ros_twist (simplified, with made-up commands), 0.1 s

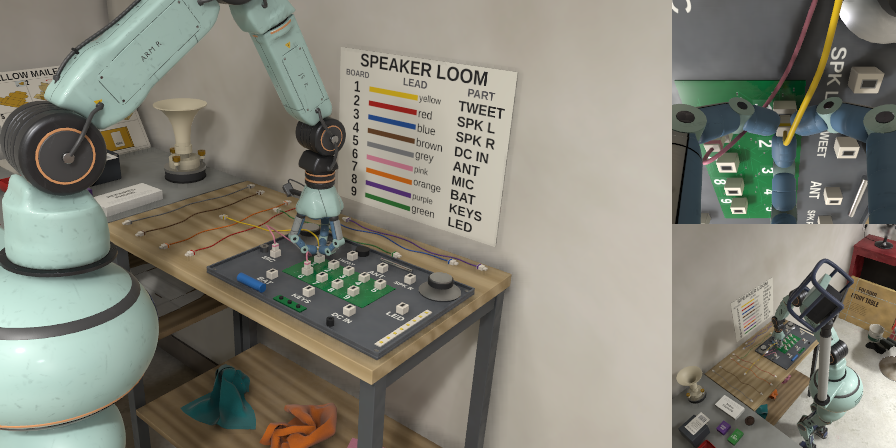R 462 -80 30, 1 1 -100, 87 -50 0, 7, tips 0 -12 132, 11 8 132, -8 5 130. Base. Camera -412 -900 603, 69 61 -39, 67 -74 2

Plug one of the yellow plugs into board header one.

twist: {linear: {x: 0.000, y: -0.005, z: 0.001}, angular: {x: 0.36, y: 0.01, z: 0.05}}
gripper: {position: 0.000}
thumb: {thumb_x: 0.000, thumb_y: 0.000, thumb_z: 0.000}
index: {index_x: 0.000, index_y: 0.000, index_z: 0.000}
middle: {middle_x: 0.000, middle_y: 0.000, middle_z: 0.000}
cmd_vel: {linear: {x: 0.000, y: 0.000}, angular: {z: 0.00}}
